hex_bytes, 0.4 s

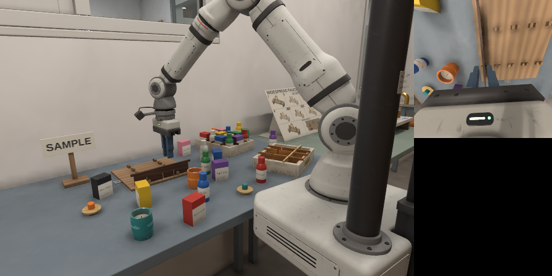R -142 276 860, 1 100 0, -60 1 80, 18. Base. Camera 368, -1 25 97, 100 3 0

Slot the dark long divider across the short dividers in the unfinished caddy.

80B8078267F17F97FAD65800800800
